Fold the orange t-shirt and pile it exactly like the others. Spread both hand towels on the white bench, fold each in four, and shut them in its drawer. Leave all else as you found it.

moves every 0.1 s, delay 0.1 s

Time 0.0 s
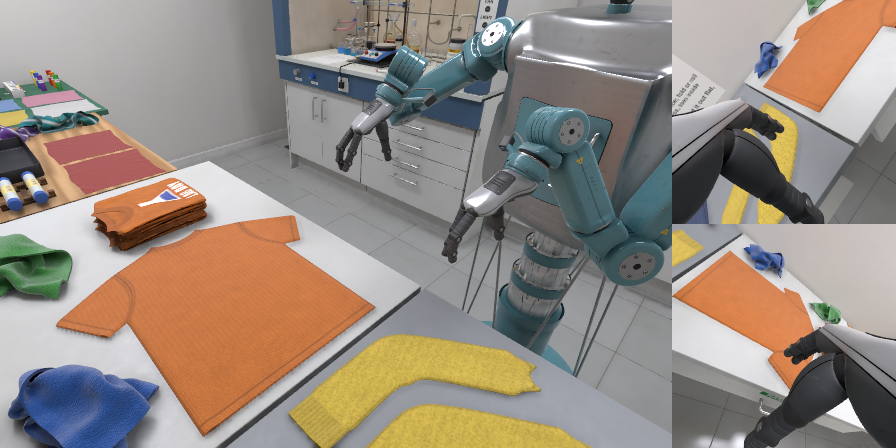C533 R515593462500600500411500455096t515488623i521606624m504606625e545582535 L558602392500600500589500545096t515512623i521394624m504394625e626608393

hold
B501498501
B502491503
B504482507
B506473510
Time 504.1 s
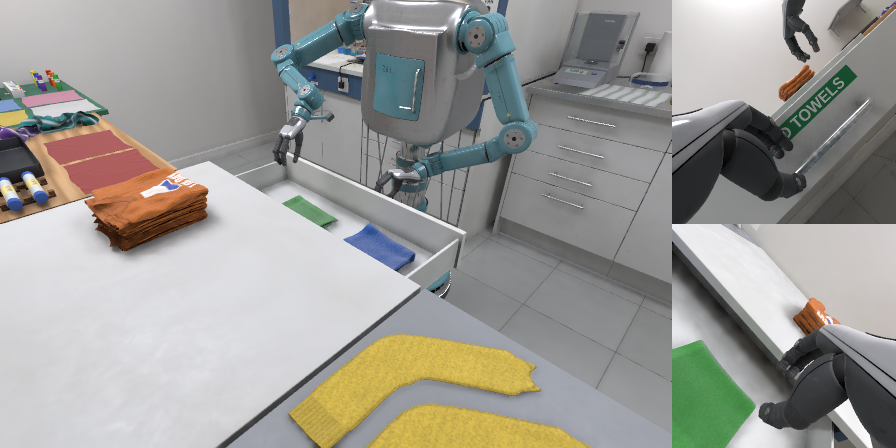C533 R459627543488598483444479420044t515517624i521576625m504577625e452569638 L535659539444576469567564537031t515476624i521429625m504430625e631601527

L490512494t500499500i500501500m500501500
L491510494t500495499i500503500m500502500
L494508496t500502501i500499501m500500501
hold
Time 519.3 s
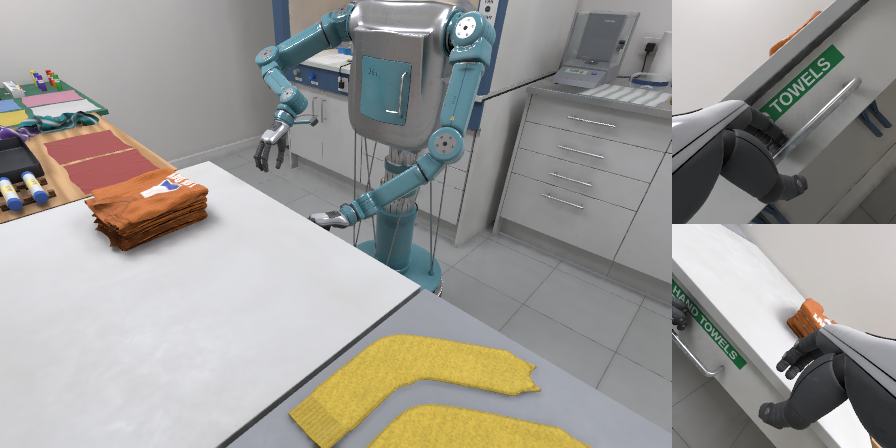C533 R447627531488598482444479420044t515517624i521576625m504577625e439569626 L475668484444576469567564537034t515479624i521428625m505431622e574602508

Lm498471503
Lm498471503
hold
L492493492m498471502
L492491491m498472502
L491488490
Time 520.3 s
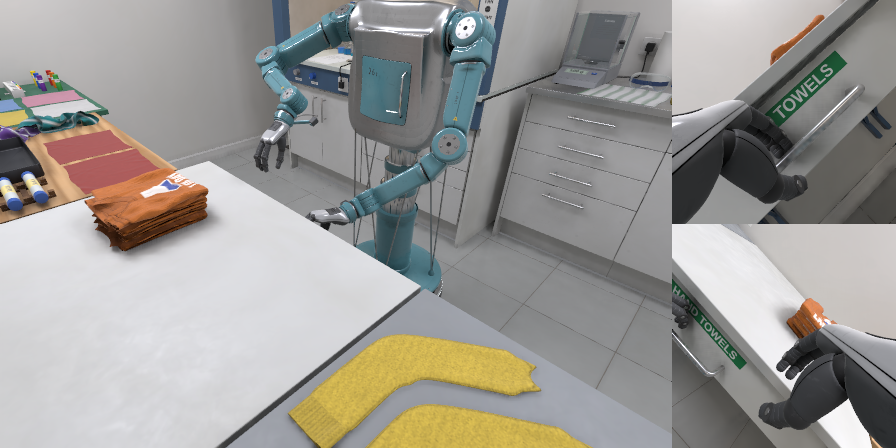C533 R447627531488598482444478420044t515517624i521576625m504577625e439569626 L475665485444577469567564537035t515479624i521428625m504429625e577602507

L497482491
L499483492m497473501
L502485494
L503485496m497478499
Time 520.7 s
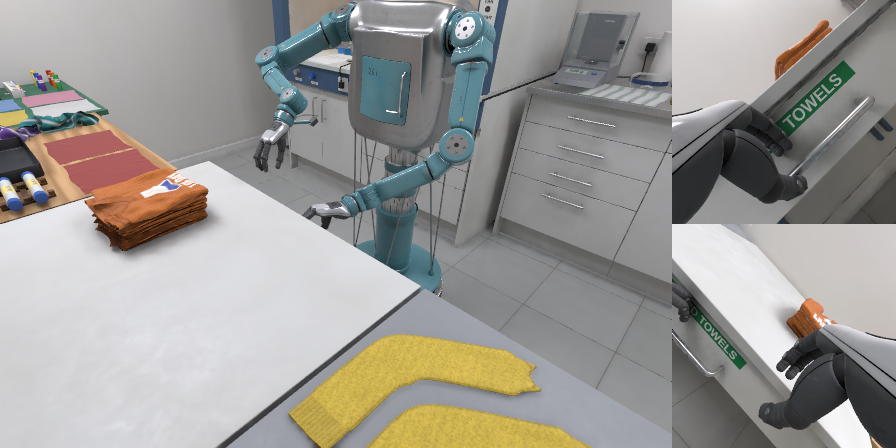C533 R447627531488598482444479420044t515517624i521576625m504577625e439569626 L476661485444577469567564537038t515478624i521427625m504423628e581602505

L504484497m498482498
L503487497m498488498
L503490498500499500500m499491498
L502492498m499493498
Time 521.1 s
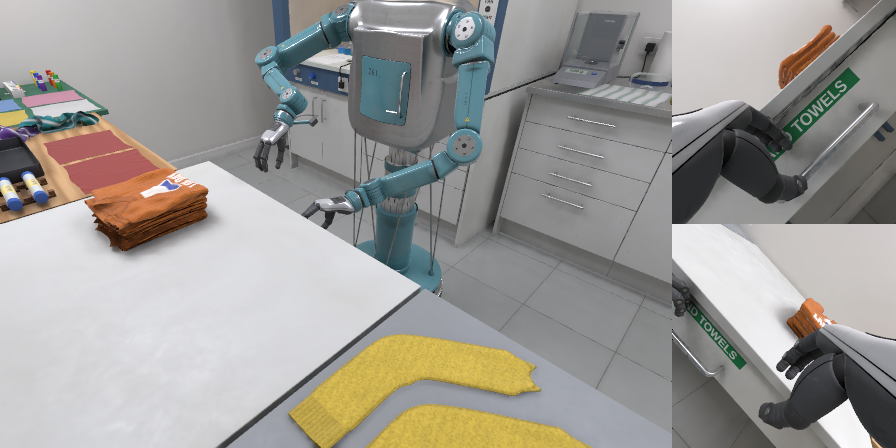C533 R447627531488598482444479420044t515517624i521576625m504577625e439569626 L478657486444577469567564537042t515479624i521427625m503416628e586602504

Lm499496499
Lm499498499
Lm499500500
Lm500501500
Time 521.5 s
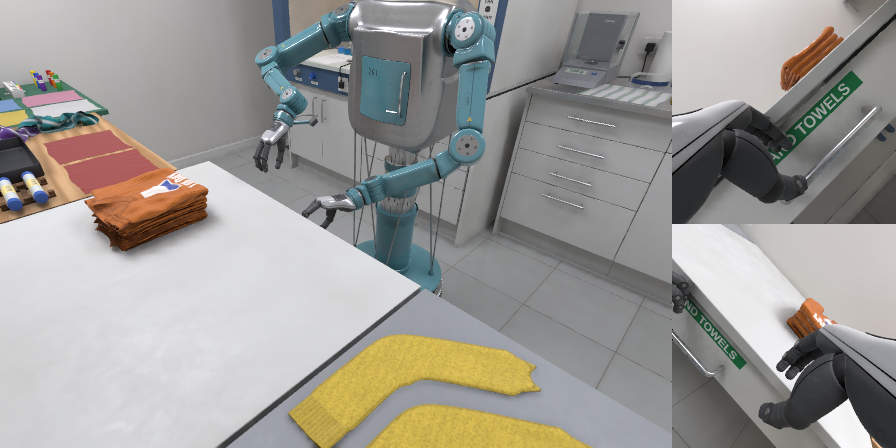C533 R446627531488598483444479420044t515517624i521576625m504577625e439569626 L479655486444577469567564537041t515479624i521427625m503418626e587602504

L501498498m500502500e500497496
L507494501m500502500e507497494
L512489505501499499500m500503500
L516488509501499498500m501505500
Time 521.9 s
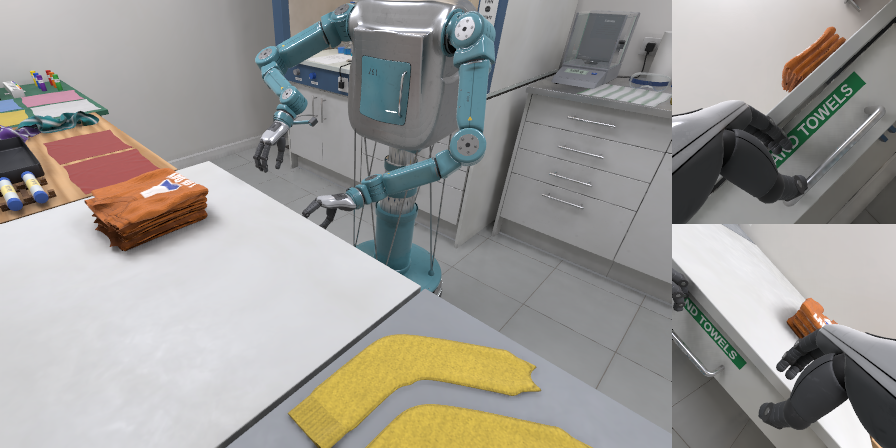C533 R446627531488598483444479420044t515517624i521576625m504577625e439569626 L480654486444576468567565537039t515479624i521427625m503421626e588601502

L516487509501499498500m501506500
L516487508
L515488507501499499500
L509492505
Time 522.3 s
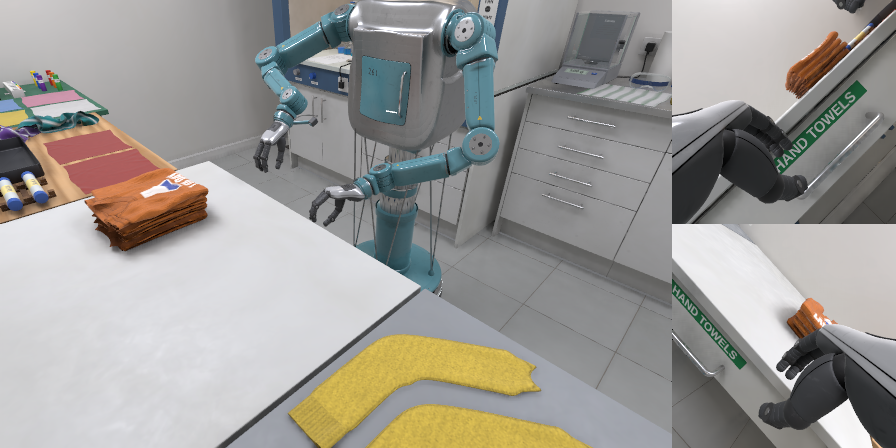C533 R447627531488598483444479420044t515517624i521576625m504577625e439569626 L487649489446578469568562539036t515479624i521427625m504427626e596600500

hold
hold
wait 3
L499500501
hold
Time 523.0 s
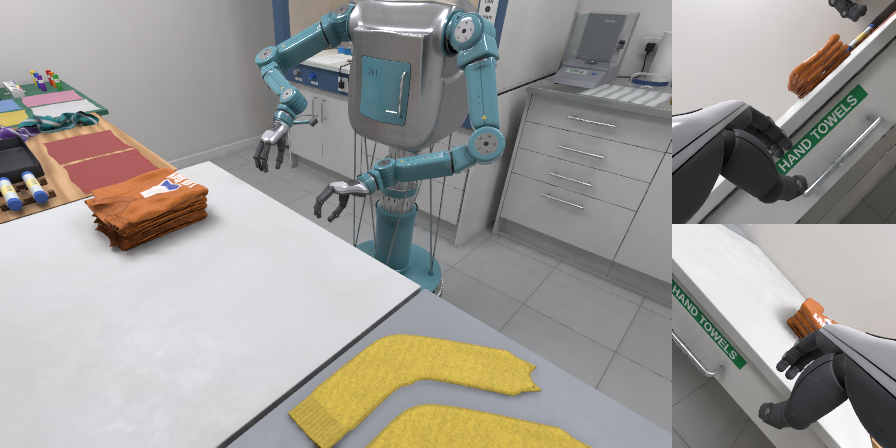C533 R447627531488598483444479420044t515517624i521576625m504577625e439569626 L489647491447579469568562540036t515479624i521427625m504428626e598599500

hold
hold
R502498504499500501500t500494500i500506500m500506500 L504498501500500499500t500506500i500494500m500494499
R504495509498500501500t500488500i500511500m500511500 L507495503t500512500i500489500m500489499
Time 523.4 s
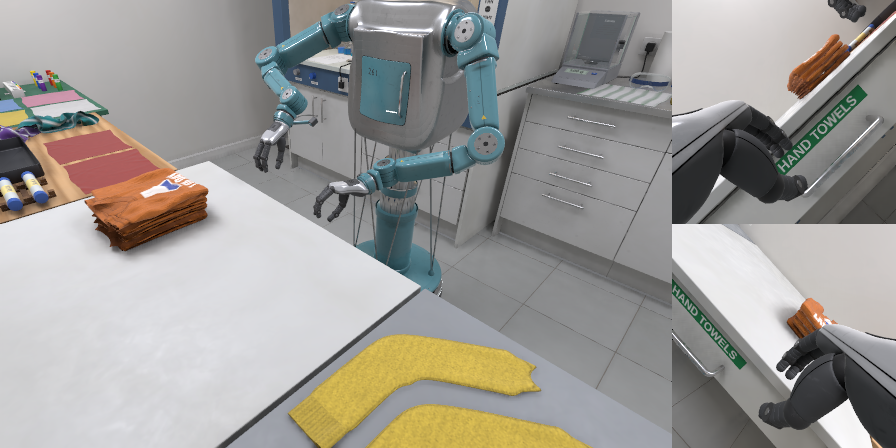C533 R447627531488598482444478420044t515517624i521576625m504577625e439569626 L489647491447579469568562540036t515479624i521427626m504427626e598599500

R505494512498501501500t500484500i500516500m500516500 L510494505t500516500i500484500m500484500
R504494512498501502500t500482500i500517500m500517500 L510494505501499499500t500518500i500483500m500483500
R505494512497500502500t500482499i500515500m500518500 L510494504t500518500i500482500m500482500
R505494512497500502500t500486499i500510500m500514500 L510493504501499499500t500518499i500484499m500482500
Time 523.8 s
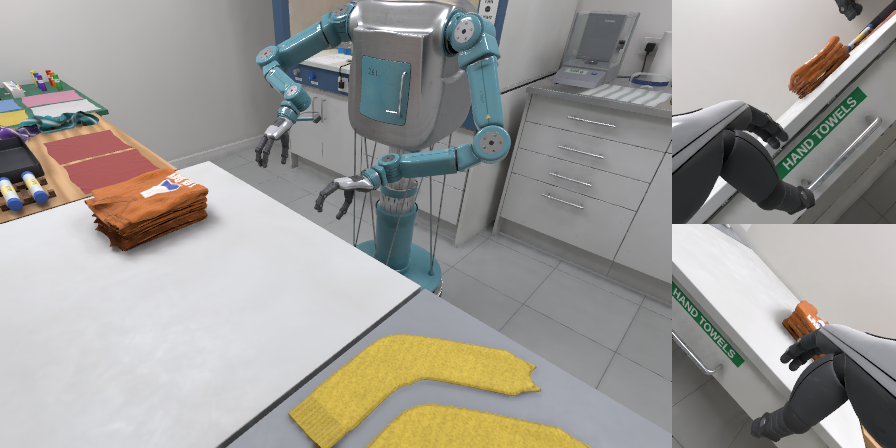C533 R448624536485597479444474421082t515498625i521596626m504595625e439569630 L493644493448580469568560541073t515497624i521408626m504409625e602598499

R505495513497501502500i500508499 L511492504i500489498
R504495512497501502500 L511490502500499499500e508493493
R504495512498501502500 L510489501501499498500e507492492
R504496511498500502500 L510488501502500497500
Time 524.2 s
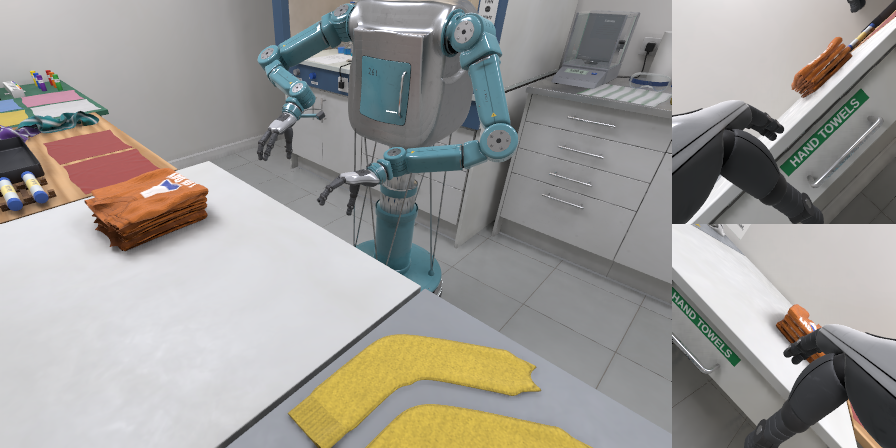C533 R450622541482595475444469423096t515488623i521605624m504606625e440570636 L498640494450581469569559542096t515511623i521395624m504394626e606596498

R504496511498500501500 L510487501502500497500
R503496511498500501500 L511486499502499497500
R503497511498501501500 L510485499502499496500
R503497510498501502500 L510485498502499496500
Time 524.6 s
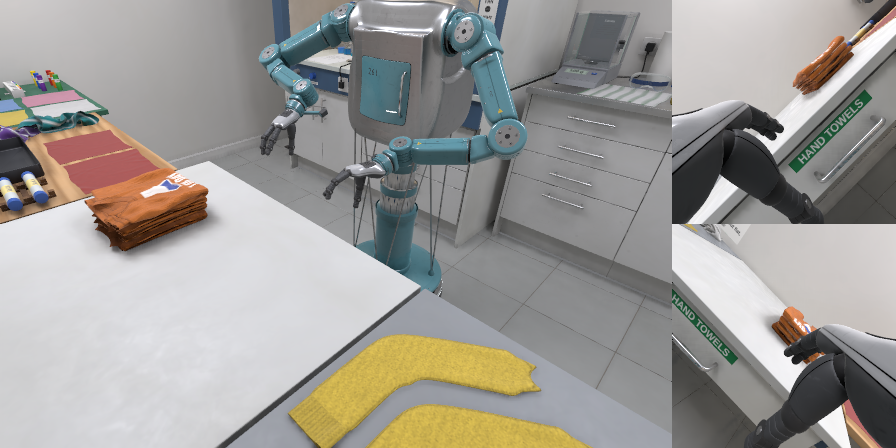C533 R452620545480594472445466424096t515488623i521606624m504606625e440569641 L502635494454584471571554545096t515512623i521394624m504394626e609593495

R503497509498500502500 L510484498502499497500
R503497509498500501500 L510484498502499497500
R502498508498500501500 L509484497502500497500
R502498507498500501500 L508485497502500497500
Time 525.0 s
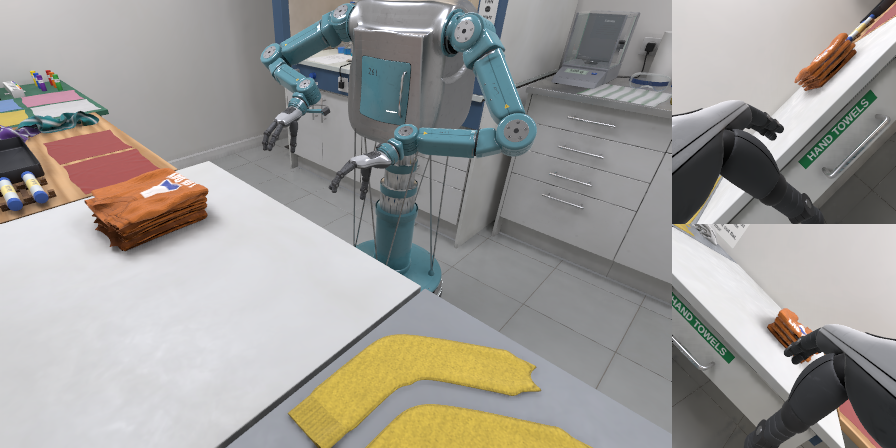C533 R453619549478593469445462425096t515488623i521606624m504606625e441569645 L507628493459587473573549547096t515512623i521394624m504394626e612588491

R502499506499500501500e500498504 L507486496502499497500
R501499505499501501500e499498502 L506487496
R500499504499501501500 L505487496501499498500
R500500503499500501500 L505487496501500498500
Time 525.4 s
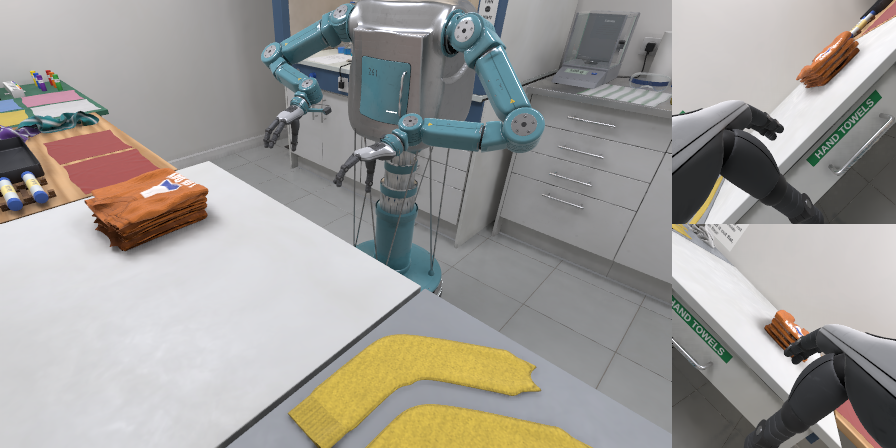C533 R454618552476592468445460426096t515488623i521606624m504606625e441569647 L510623492462589475574546549096t515512623i521394624m504394626e614584488

R500500503499500501500 L505488496501500498500
R500500502499500501500 L504490496501500498500
L502493497
hold
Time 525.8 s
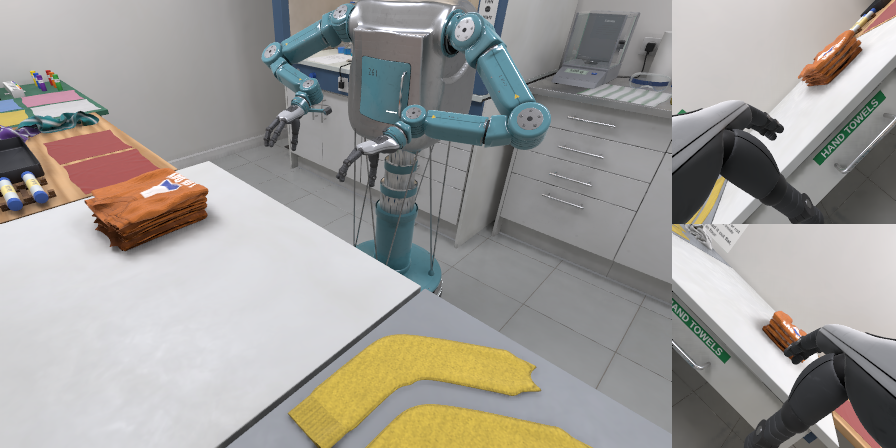C533 R454618552475591466446458427096t515488623i521606624m504606625e442569648 L511618490464590476576543550096t515512623i521394624m504394626e615581485

hold
hold
hold
hold
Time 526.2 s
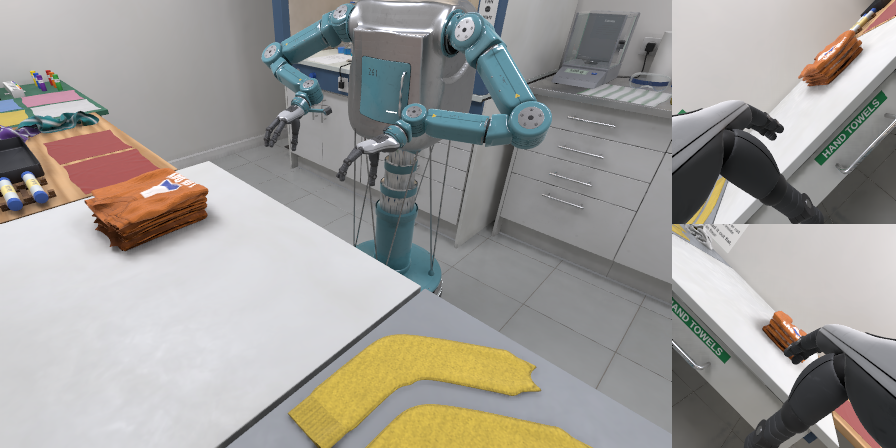C533 R454618552475591466446458427096t515488623i521606624m504606625e442569648 L512618490464590476576543550096t515512623i521394624m504394625e615580485

hold
hold
hold
hold
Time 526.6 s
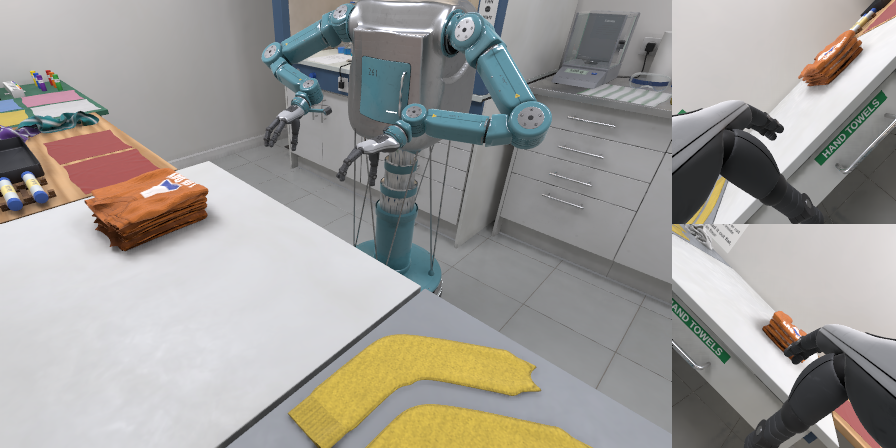C533 R454618552475591466446458427096t515488623i521606624m504606625e442569648 L512618490464590476576543550096t515512623i521394624m504394626e615580485

hold
hold
hold
hold
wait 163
done
